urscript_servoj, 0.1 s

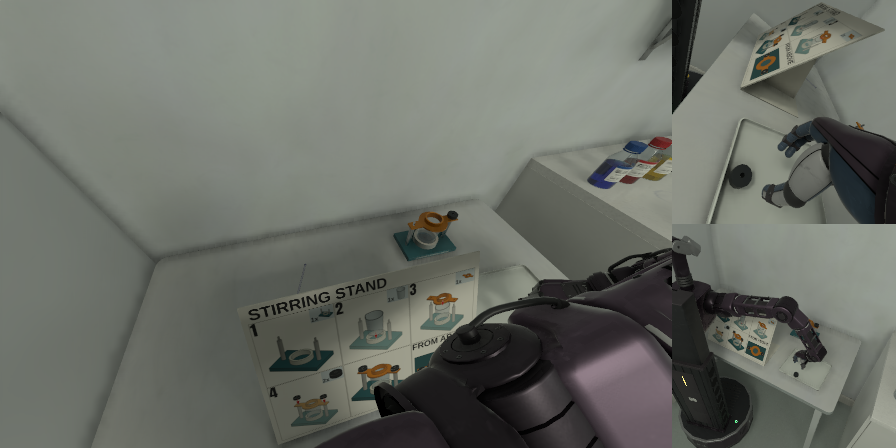R joints 27 112 -113 77 17 66 23, 66 -547 77, 1 0 -100, 67 74 1, 44, tips 12 11 104, 20 68 105, 5 68 105, -8 34 55, -18 33 50. Torso joints 618. Base. Head -30 46. Camera 119 -44 591, 60 -35 -72, -50 -87 0
servoj([0.4627, 1.9620, -1.9745, 1.3388, 0.2985, 1.1472, 0.4066])
rq_move(117)
set_thumb([0.012, 0.011, 0.104])
set_index([0.020, 0.068, 0.105])
set_middle([0.005, 0.068, 0.105])
set_ring([-0.008, 0.034, 0.055])
set_little([-0.018, 0.033, 0.050])
set_torso([0.618])
set_base([0.000, 0.000, 0.0000])
set_head([-0.5253, 0.8019])

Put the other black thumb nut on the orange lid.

servoj([0.4722, 1.9534, -2.0340, 1.3362, 0.2657, 1.1690, 0.2950])
rq_move(115)
set_thumb([0.013, 0.011, 0.104])
set_base([0.000, 0.000, 0.0002])
